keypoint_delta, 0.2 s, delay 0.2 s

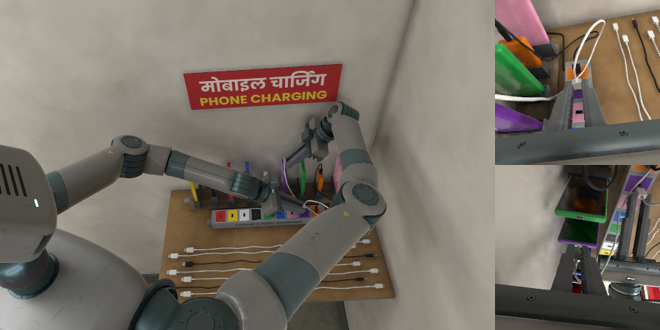R 89 913 791, -56 83 9, -3 9 -100, 11. L 124 1038 693, 74 67 10, 9 6 -99, 15. Base. Camera 1962, -4 76 65, 100 6 0

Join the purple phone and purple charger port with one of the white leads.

R499506507498501480499498502 L501507507499500508503502479
